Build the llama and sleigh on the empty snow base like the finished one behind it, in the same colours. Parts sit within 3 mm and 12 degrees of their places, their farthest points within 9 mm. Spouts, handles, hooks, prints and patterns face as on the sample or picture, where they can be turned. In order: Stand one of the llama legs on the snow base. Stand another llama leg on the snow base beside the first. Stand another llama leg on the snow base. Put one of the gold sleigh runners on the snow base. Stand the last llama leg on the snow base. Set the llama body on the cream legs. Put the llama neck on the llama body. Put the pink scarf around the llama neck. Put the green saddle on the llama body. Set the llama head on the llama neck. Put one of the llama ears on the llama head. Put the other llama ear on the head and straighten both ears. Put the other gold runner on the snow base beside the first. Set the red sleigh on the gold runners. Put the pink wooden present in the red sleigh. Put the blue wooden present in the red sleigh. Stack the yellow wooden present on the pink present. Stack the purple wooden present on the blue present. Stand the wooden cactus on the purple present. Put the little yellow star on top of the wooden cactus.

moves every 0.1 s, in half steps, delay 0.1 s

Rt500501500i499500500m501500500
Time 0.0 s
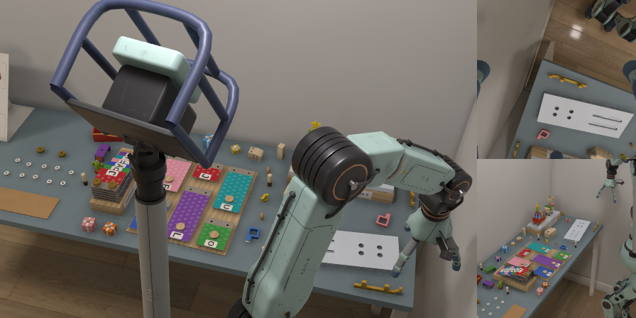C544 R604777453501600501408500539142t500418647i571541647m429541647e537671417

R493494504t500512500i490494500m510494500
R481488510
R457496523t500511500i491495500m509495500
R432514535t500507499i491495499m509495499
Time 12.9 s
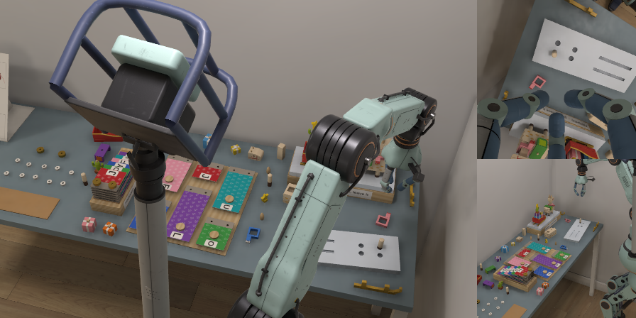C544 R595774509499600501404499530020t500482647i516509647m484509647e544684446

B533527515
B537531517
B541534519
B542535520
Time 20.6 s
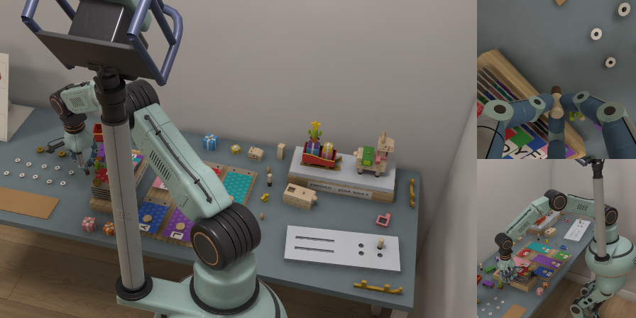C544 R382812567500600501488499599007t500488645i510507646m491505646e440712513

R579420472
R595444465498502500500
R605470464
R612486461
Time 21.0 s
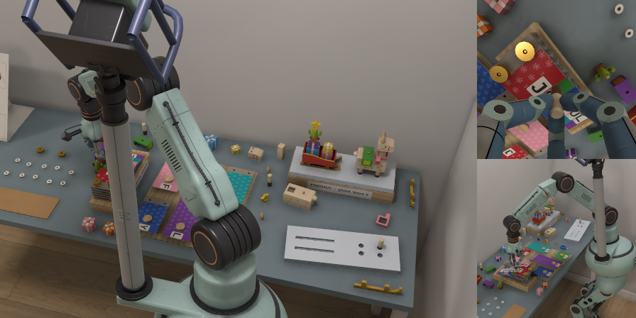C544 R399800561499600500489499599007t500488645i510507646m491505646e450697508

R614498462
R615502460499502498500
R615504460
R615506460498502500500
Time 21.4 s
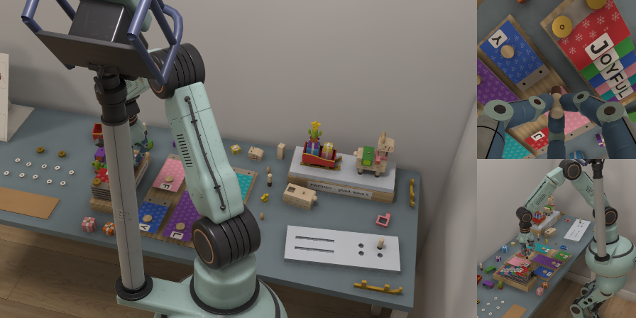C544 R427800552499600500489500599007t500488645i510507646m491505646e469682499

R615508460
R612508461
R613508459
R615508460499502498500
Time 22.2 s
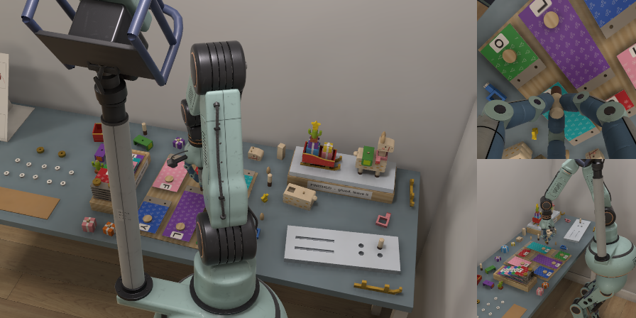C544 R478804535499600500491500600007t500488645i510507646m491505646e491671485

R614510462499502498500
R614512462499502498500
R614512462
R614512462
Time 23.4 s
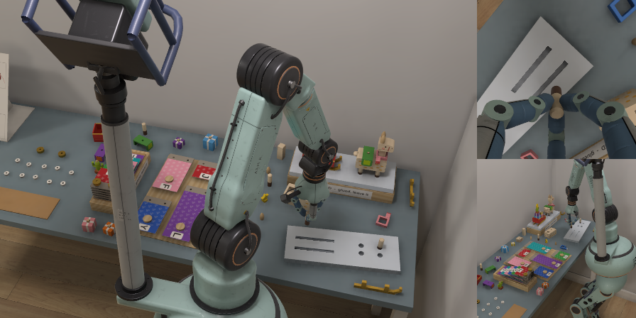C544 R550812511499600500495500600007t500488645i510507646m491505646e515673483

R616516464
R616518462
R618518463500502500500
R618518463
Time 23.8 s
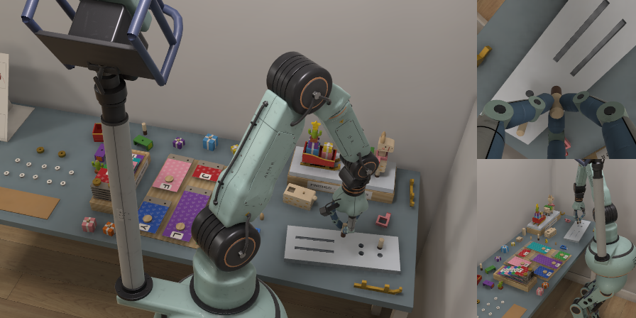C544 R578815502499600500495500600007t500488645i510507646m491505646e534681483

R607522466499502498500
R590526470
R556532483
R527534492i469479471m532482471
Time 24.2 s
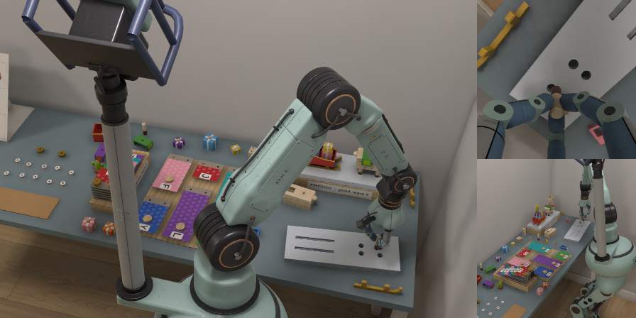C544 R597821496499600499496501600007t500488645i510507646m491505646e547689482

R508522500
hold
hold
hold
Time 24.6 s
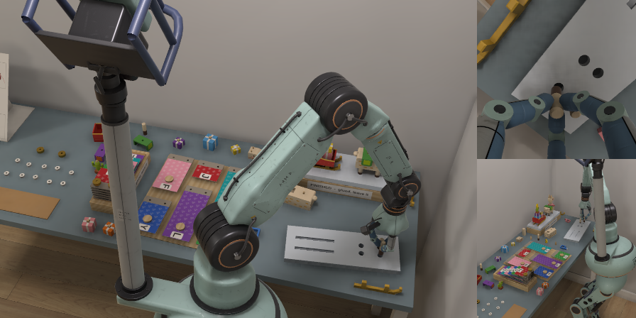C544 R598824496499600499496501600007t500488645i510506646m491505646e549691483

R500502502
R499506504502500500500
R501508504
R501508502
R501508502t500526482m532482472
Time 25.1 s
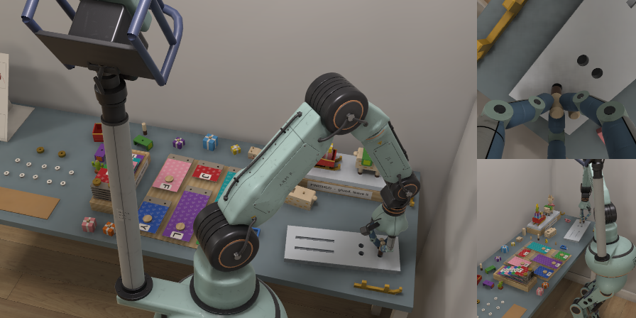C544 R598825496499600500496500600007t500488645i510506646m491505646e550692483

R500508502
R500508502
R500508500
R500508500
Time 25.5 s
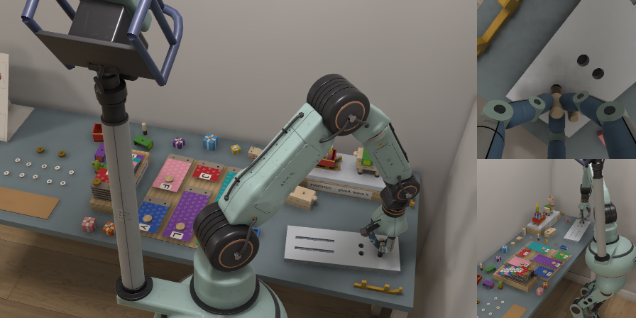C544 R598827497499600500496500600007t500488645i510506646m491506646e551693484

R500508500
R500510500
R500510500
R500510500
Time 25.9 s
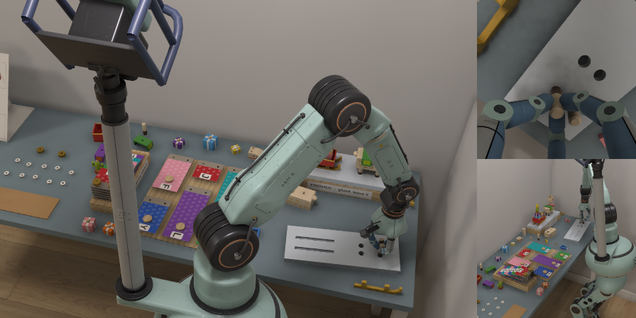C544 R598828497499600500496500600007t500488645i510506646m491506646e552694484

R500510500502500500500
R500512500
R500514500500500500500
R500516502
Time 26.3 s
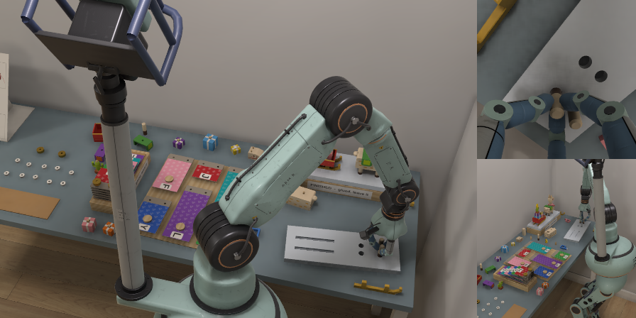C544 R598830497499600501496499600007t500488645i510506646m491506646e552695484

R500518502
R498520500m531482473
R502500500t500525483i467481472m532481472
R500500500
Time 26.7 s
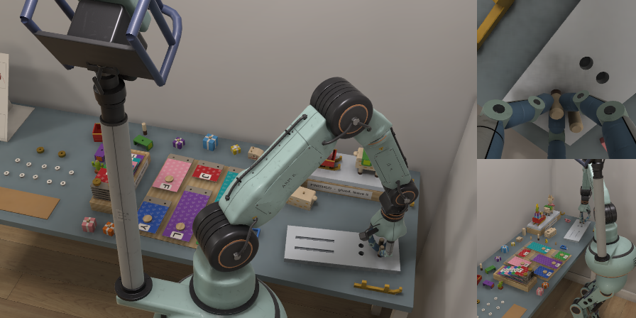C544 R598831497500600500496500600006t500488645i510506645m491505645e553695484

hold
hold
R500502500
hold
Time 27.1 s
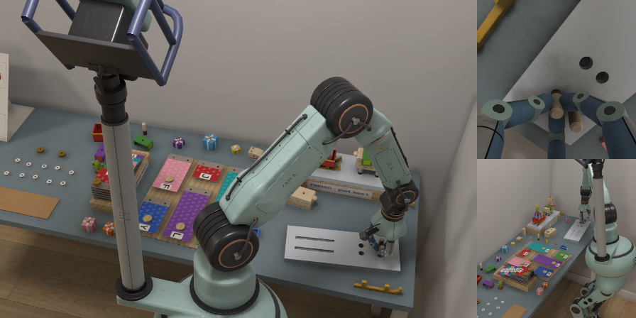C544 R598830497499600500496500600008t500487645i511506646m491505646e553695484

Rt500523485i470482474m529483475
Rt500511494i485491491m515491491
Rt500499500i500500501m500500501
Rt500498500i502501500m498501500
Rt500497500i503502500m497502500
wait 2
Ri502501500m497502500
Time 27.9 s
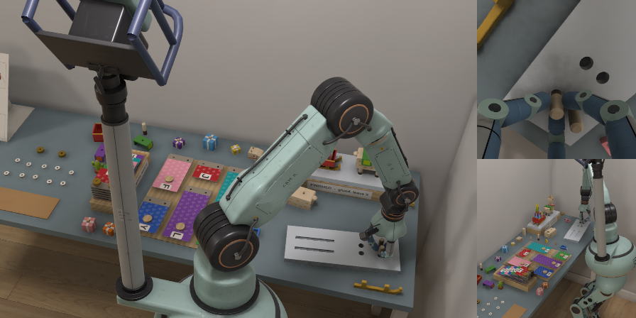C544 R598831497499600500496500600015t500484645i514508646m488507646e553695484

Rt500499500i502501500
Rt500498501i502501500m497502501
hold
Rm498501501
hold
Rt500499500i501500500
R498486500
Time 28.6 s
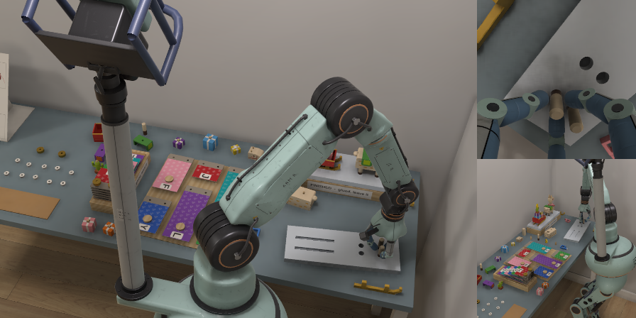C544 R598831497499600500496500600020t500482646i516509646m484509647e553695484

R498466500
R487446513
R468438531
R443450556500498500500
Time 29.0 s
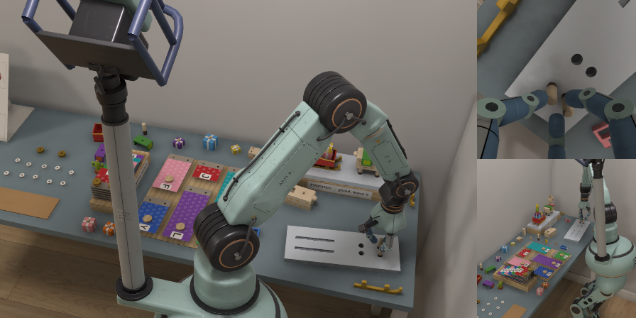C544 R595820500500600500496500600021t500481646i516509646m484510647e545688484

R424472576500496500500
R413484588
R412490590500498500500
R411494588500496500500
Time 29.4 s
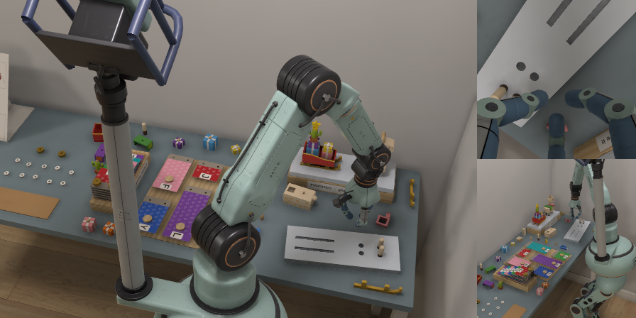C544 R576816518500600500494500600021t500481646i516509646m484510647e532683490

R410494589
R410496591500498502500
R410500591500496502500
R413502588
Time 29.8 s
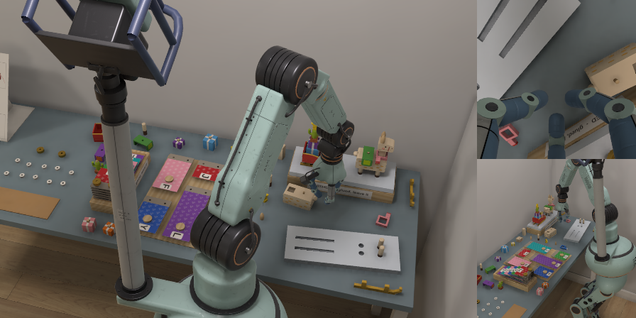C544 R559815535501600499492501600021t500481646i516509646m484510647e524683495

R410504591502498500500
R410506589502496500500
R413510588
R415514587501498502500
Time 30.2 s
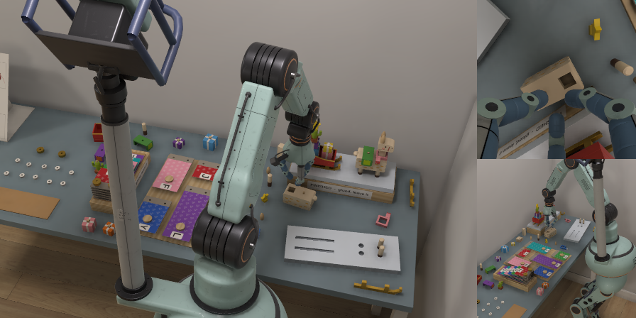C544 R536816556501600500489501599021t500481646i516509646m484510647e514686506

R424520576501498502500
R448528553502498500500
R473534528
R491526512
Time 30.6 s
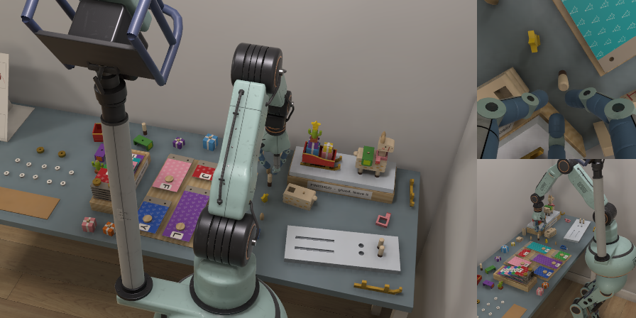C544 R524822568501600500488500599021t500481646i516509646m484510647e509692515

hold
hold
R500500498
hold
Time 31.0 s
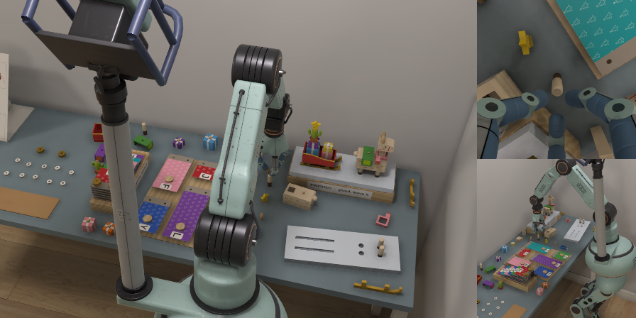C544 R523823569500600500488500599021t500481646i516509646m484510647e509693515

R496510499500498500500
R490524498498498500500
R492534498
R496536499
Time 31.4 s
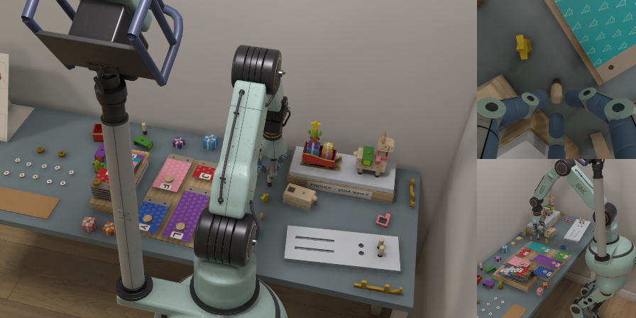C544 R522826568500600499487501599021t500481646i516509646m484510647e509695517

R498526500
R500510498
hold
hold
